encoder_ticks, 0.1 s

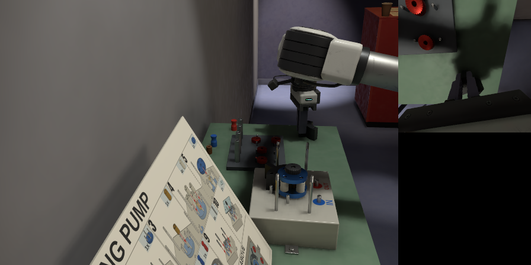R joints 0 103 101 102 78 77 -111, 569 -385 881, -1 1 -100, 21 -98 -1, 11. Torso joints 623. Base. Camera 645 715 1348, 19 -90 -40, -98 -18 -5
2045,3224,3196,3207,2939,2926,783,11,623,0,0,2048

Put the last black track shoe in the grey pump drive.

2016,3249,3169,3225,2912,2943,778,0,623,0,0,2048
